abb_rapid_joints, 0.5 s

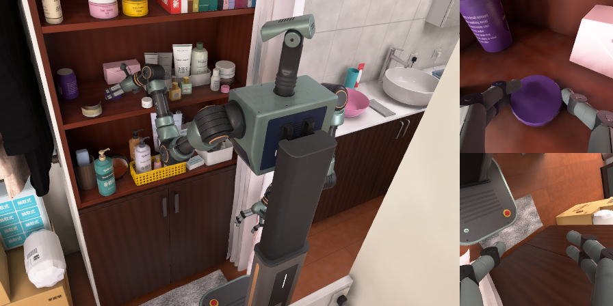R joints -21 -6 67 -137 56 78, 189 -44 745, 0 63 -77, 32 73 60, 84, tips 0 -51 145, 12 49 147, -12 50 147. L joints 36 7 103 -25 -92 109, 659 396 1316, 63 53 -57, 58 -81 -11, 59, tips 0 42 145, 12 -27 145, -12 -42 147. Torso joints 926. Camera -773 709 2120, 67 -43 -61, -48 -87 8
T_ROB_R: MoveAbsJ [-21.4,-5.6,67.3,-137.3,55.6,78.5], vmax, fine, tool0;
T_ROB_R: g_MoveTo 83.6;
T_ROB_R: Set_thumb [0.0,-51.1,145.5];
T_ROB_R: Set_index [11.5,49.3,146.6];
T_ROB_R: Set_middle [-11.5,49.8,146.9];
T_ROB_L: MoveAbsJ [35.5,7.4,103.4,-24.6,-91.7,108.8], vmax, fine, tool0;
T_ROB_L: g_MoveTo 59.4;
T_ROB_L: Set_thumb [0.0,42.0,145.0];
T_ROB_L: Set_index [11.5,-27.3,145.0];
T_ROB_L: Set_middle [-11.5,-41.6,146.6];
Set_torso [925.6];

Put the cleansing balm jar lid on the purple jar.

T_ROB_R: MoveAbsJ [-21.5,-5.6,67.3,-137.3,55.6,78.5], vmax, fine, tool0;
T_ROB_R: g_MoveTo 84.5;
T_ROB_R: Set_thumb [0.0,-51.6,145.4];
T_ROB_R: Set_index [11.5,50.5,146.6];
T_ROB_R: Set_middle [-11.5,50.2,146.9];
T_ROB_L: MoveAbsJ [44.9,11.5,100.5,-21.6,-97.9,106.4], vmax, fine, tool0;
T_ROB_L: g_MoveTo 41.5;
T_ROB_L: Set_thumb [0.0,28.5,144.1];
T_ROB_L: Set_index [11.5,-22.5,144.6];
T_ROB_L: Set_middle [-11.5,-23.6,144.6];
